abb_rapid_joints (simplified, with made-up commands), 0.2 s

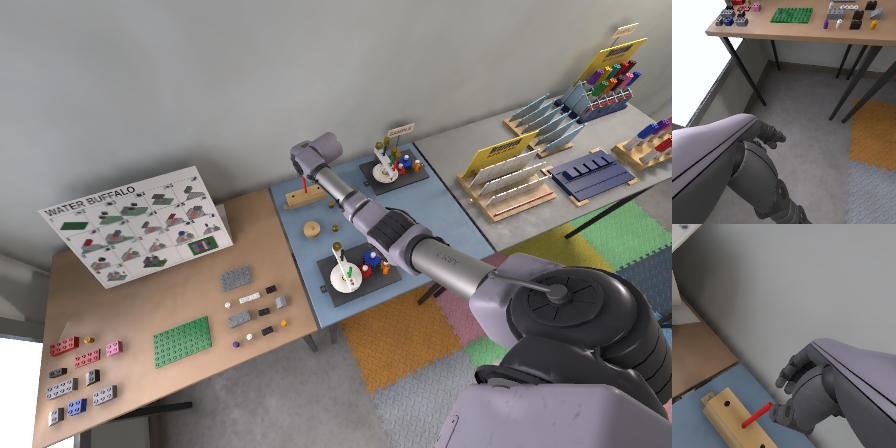R joints 38 19 51 13 -47 4, 673 -485 172, 10 -2 -99, 96 -26 10, 22, tips 15 28 125, 22 65 126, 5 66 126, -11 40 66, -27 38 59. L joints -62 26 133 20 -56 35, 77 287 92, -41 -34 -84, -86 -17 49, 96, tips 15 12 123, 26 -105 124, 5 -106 125, -16 -106 122, -40 -102 103. Torso joints 580. Base. Head -53 60. Camera 200 -53 895, 30 -40 -87, -80 -60 0
T_ROB_R: MoveAbsJ [37.5,19.2,50.9,12.7,-47.3,4.1], v10, fine, tool0;
T_ROB_R: g_MoveTo 21.9;
T_ROB_R: Set_thumb [14.7,28.4,124.7];
T_ROB_R: Set_index [22.1,65.0,125.6];
T_ROB_R: Set_middle [5.0,65.6,125.7];
T_ROB_R: Set_ring [-11.3,40.1,65.8];
T_ROB_R: Set_little [-27.0,37.6,59.5];
T_ROB_L: MoveAbsJ [-62.2,25.9,133.1,19.9,-55.7,34.6], v10, fine, tool0;
T_ROB_L: g_MoveTo 96.0;
T_ROB_L: Set_thumb [15.0,12.0,123.1];
T_ROB_L: Set_index [25.9,-105.4,124.4];
T_ROB_L: Set_middle [5.0,-106.2,125.3];
T_ROB_L: Set_ring [-16.1,-106.3,121.7];
T_ROB_L: Set_little [-39.7,-102.0,103.2];
Set_torso [579.8];
Set_base [0.0,0.0,0.0];
Set_head [-52.8,60.1];

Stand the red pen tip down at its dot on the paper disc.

T_ROB_R: MoveAbsJ [37.5,18.9,50.6,11.6,-46.9,4.6], v30, fine, tool0;
T_ROB_R: g_MoveTo 22.2;
T_ROB_R: Set_thumb [14.7,27.8,124.9];
T_ROB_R: Set_index [21.8,65.4,125.9];
T_ROB_R: Set_middle [5.0,65.6,125.6];
T_ROB_R: Set_ring [-11.5,40.0,65.3];
T_ROB_R: Set_little [-27.2,38.1,59.3];
T_ROB_L: MoveAbsJ [-62.1,25.9,133.1,19.9,-55.8,34.6], v10, fine, tool0;
Set_base [0.0,-0.2,0.0];
